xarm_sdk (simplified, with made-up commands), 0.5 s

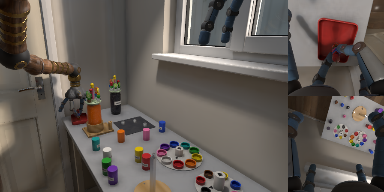R 585 64 527, 0 0 -100, 0 100 0, 195, tips 0 -110 179, 109 0 179, 0 109 179, -109 0 179. L 41 880 49, 0 0 -100, -37 -93 0, 13, tips 0 17 179, 130 0 169, 0 -16 179, -131 0 169. Base. Camera 294 -323 528, 14 94 -30, 99 -14 1
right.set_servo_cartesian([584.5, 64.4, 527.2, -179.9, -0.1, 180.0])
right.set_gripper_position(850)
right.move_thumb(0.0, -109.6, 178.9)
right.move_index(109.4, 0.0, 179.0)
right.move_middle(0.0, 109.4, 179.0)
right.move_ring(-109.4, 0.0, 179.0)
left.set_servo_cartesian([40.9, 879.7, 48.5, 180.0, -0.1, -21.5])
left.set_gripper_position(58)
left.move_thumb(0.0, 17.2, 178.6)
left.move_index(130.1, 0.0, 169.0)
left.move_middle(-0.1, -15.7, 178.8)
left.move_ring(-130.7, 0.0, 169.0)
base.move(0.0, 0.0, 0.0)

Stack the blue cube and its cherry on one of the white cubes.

right.set_servo_cartesian([584.6, 64.4, 527.1, -179.9, -0.1, 180.0])
left.set_servo_cartesian([76.5, 866.9, 146.6, 179.8, -0.5, -23.5])
left.set_gripper_position(0)
left.move_thumb(0.0, 10.2, 174.9)
left.move_index(115.5, 0.0, 176.6)
left.move_middle(-0.1, -5.6, 173.7)
left.move_ring(-118.3, 0.0, 176.2)
base.move(-0.1, 0.0, 0.0)
